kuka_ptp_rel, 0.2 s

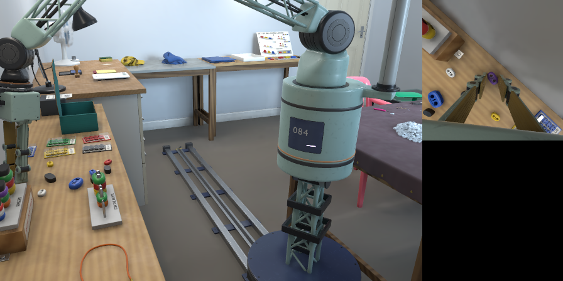R joints 37 63 70 9 39 -43, 857 -593 28, 16 -1 -99, -2 -100 0, 35. Torso joints 222. Base. Camera 1313 403 485, -77 -53 -35, -57 82 0

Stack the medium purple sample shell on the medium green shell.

PTP_REL {A1 -0.23, A2 -1.45, A3 0.67, A4 0.06, A5 1.28, A6 -0.17}
GRIP(17.7)
